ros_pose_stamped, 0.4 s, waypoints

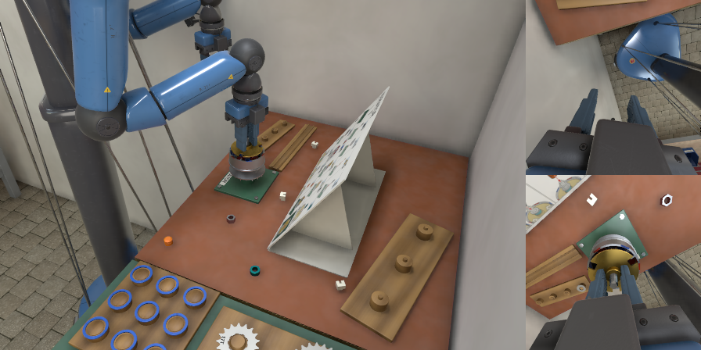R 295 -138 128, -1 3 -100, -84 -54 -1, 25. L 251 180 175, 1 0 -100, -86 -50 -1, 49. Base. Camera 170 -992 704, 15 77 -62, 98 -18 1
right_pose: {position: {x: 0.2948, y: -0.1384, z: 0.1278}, orientation: {x: -0.876, y: 0.481, z: 0.013, w: 0.011}}
right_gripper: {position: 0.0247}
left_pose: {position: {x: 0.2508, y: 0.1798, z: 0.1751}, orientation: {x: -0.867, y: 0.499, z: -0.007, w: 0.003}}
left_gripper: {position: 0.0487}
base: {forward: 0.0000, left: 0.0000, turn_left: 0.000}

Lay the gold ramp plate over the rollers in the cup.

right_pose: {position: {x: 0.2944, y: -0.1383, z: 0.1127}, orientation: {x: -0.876, y: 0.481, z: 0.012, w: 0.012}}
right_gripper: {position: 0.0001}
left_pose: {position: {x: 0.2508, y: 0.1797, z: 0.1751}, orientation: {x: -0.867, y: 0.499, z: -0.007, w: 0.003}}
base: {forward: 0.0002, left: 0.0000, turn_left: 0.000}
